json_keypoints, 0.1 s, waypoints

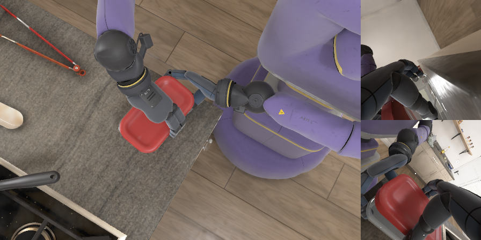R 424 -315 996, 19 -2 -98, 14 99 1, 83, tips 16 -18 100, 26 91 107, 7 91 107. L 366 -319 937, 79 -52 -32, 55 84 0, 71, tips 17 7 105, 26 -79 106, 7 -79 106. Camera 563 -186 1799, -19 -10 -98, -51 86 1
{"right": {"points": [401.8, -312.5, 1113.6, 417.1, -365.6, 995.4, 431.8, -264.1, 996.2], "thumb": [16.4, -18.3, 100.2], "index": [26.3, 91.2, 106.5], "middle": [7.2, 91.2, 106.5]}, "left": {"points": [270.9, -257.2, 975.3, 391.1, -281.3, 937.2, 341.4, -357.5, 937.4], "thumb": [16.7, 7.4, 105.3], "index": [26.3, -79.2, 106.4], "middle": [7.2, -79.2, 106.4]}}

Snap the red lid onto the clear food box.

{"right": {"points": [401.8, -313.6, 1112.1, 417.3, -365.0, 993.9, 431.6, -267.0, 994.6], "thumb": [15.4, -14.7, 101.5], "index": [26.3, 82.5, 108.3], "middle": [7.2, 85.7, 107.5]}, "left": {"points": [270.8, -257.5, 975.3, 387.1, -287.4, 937.2, 345.3, -351.8, 937.5], "thumb": [16.5, 5.1, 106.1], "index": [26.3, -75.9, 106.4], "middle": [7.2, -78.0, 106.4]}}
